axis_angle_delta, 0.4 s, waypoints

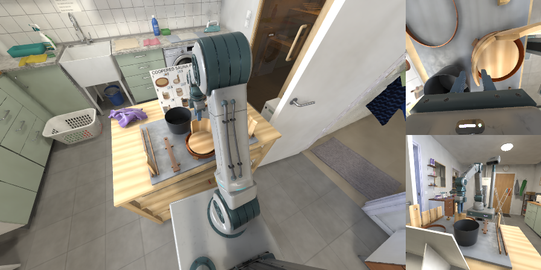R 538 -21 1026, 0 0 -100, -100 -4 0, 36. Base. Head -18 51. Camera -5 127 1548, 60 -20 -78, -31 -95 0

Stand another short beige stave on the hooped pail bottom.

position: 2.1 -8.0 1.2; rotation: 0.16 -0.03 -0.99 25.0
base: 0.0 0.0 0.0
